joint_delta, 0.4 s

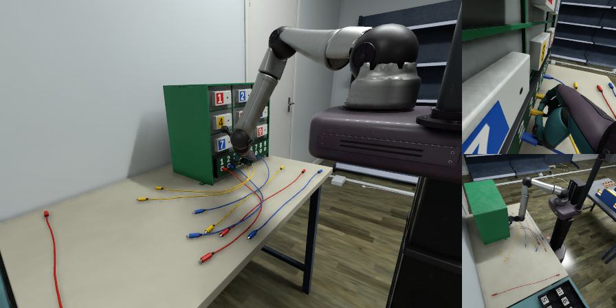R joints 28 77 24 95 53 -59 14, 581 -177 56, 51 -6 -86, -5 -100 4, 0, tips 16 36 106, 18 57 109, 6 45 63, -10 43 56, -22 42 51. Torso joints 865. Base. Camera -9 576 418, 61 -73 -31, -77 -63 -3

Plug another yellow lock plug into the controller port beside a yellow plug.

R499500500501500498501512t500489501i499511499m500499505r500500503l501498502 B500500500
